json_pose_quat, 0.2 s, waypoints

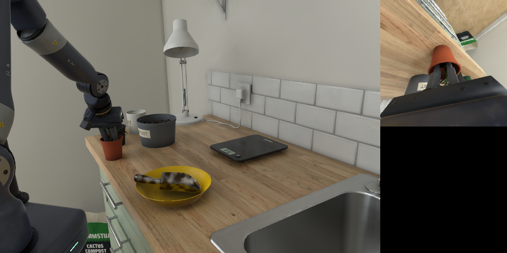R 58 464 69, -11 41 -90, -96 -27 -1, 19. Camera 588 -352 377, -28 92 -28, 96 28 -5
{"arm": {"position": [0.058, 0.464, 0.069], "rotation": [0.135, -0.777, 0.590, 0.173], "gripper": 0.019}}

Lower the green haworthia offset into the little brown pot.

{"arm": {"position": [0.058, 0.463, 0.070]}}
